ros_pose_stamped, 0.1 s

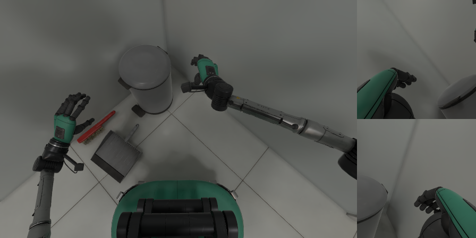R 646 -68 444, 38 29 -88, 93 -9 37, 66, tips 15 6 125, 21 87 125, 4 87 125, -12 88 122, -27 89 109. L 499 335 426, 81 -33 -48, -43 21 -88, 96, tips 15 12 123, 21 -105 125, 4 -106 125, -13 -106 122, -28 -104 102. Camera 286 -1 960, 31 -1 -95, -1 -100 1
right_pose: {position: {x: 0.6455, y: -0.0683, z: 0.4442}, orientation: {x: 0.697, y: 0.675, z: 0.241, w: 0.029}}
right_gripper: {position: 0.0659}
right_thumb: {thumb_x: 0.0149, thumb_y: 0.0063, thumb_z: 0.1246}
right_index: {index_x: 0.0209, index_y: 0.0871, index_z: 0.1254}
right_middle: {middle_x: 0.0041, middle_y: 0.0872, middle_z: 0.1251}
right_ring: {ring_x: -0.0123, ring_y: 0.0878, ring_z: 0.1219}
right_little: {little_x: -0.0272, little_y: 0.0889, little_z: 0.1093}
left_pose: {position: {x: 0.4986, y: 0.3347, z: 0.4262}, orientation: {x: -0.470, y: 0.720, z: -0.418, w: 0.292}}
left_gripper: {position: 0.0960}
left_thumb: {thumb_x: 0.0147, thumb_y: 0.0117, thumb_z: 0.1228}
left_index: {index_x: 0.0211, index_y: -0.1046, index_z: 0.1246}
left_middle: {middle_x: 0.0040, middle_y: -0.1063, middle_z: 0.1251}
left_ring: {ring_x: -0.0126, ring_y: -0.1064, ring_z: 0.1220}
left_little: {little_x: -0.0282, little_y: -0.1042, little_z: 0.1023}

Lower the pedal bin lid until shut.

finished: true
